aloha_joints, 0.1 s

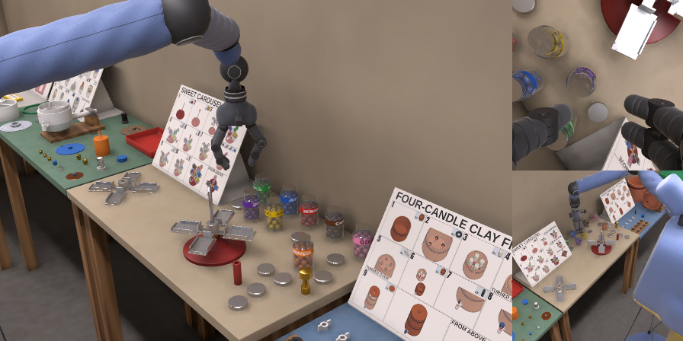R joints 105 26 -118 85 -70 16 -1, 873 -166 183, -1 0 -100, -86 52 1, 51, tips 0 -38 176, 15 36 178, -15 36 178. Torso joints 750. Base. Camera -5 -1582 899, 50 76 -41, 82 -57 -5
[1.838, 0.447, -2.066, 1.480, -1.227, 0.277, -0.010, 0.34, 0.000, -0.038, 0.176, 0.015, 0.036, 0.178, -0.015, 0.036, 0.178, 0.750, 0.000, 0.000, 0.000]

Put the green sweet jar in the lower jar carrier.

[1.786, 0.368, -2.059, 1.312, -1.226, 0.292, 0.022, 0.34, 0.000, -0.038, 0.176, 0.015, 0.036, 0.178, -0.015, 0.036, 0.177, 0.750, 0.000, 0.000, 0.000]
